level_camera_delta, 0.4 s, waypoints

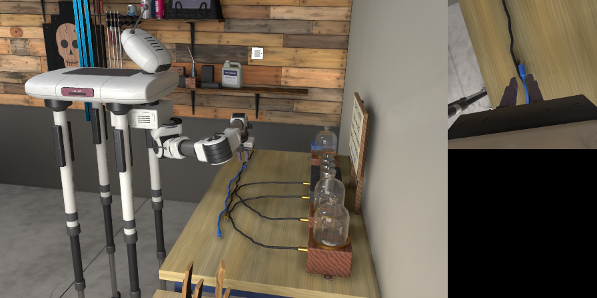R 96 671 1839, 12 92 37, 96 -1 -29, 22. Base. Camera 728, 0 32 95, 100 -1 0

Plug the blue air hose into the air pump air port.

R505529512500502500500 B500500500
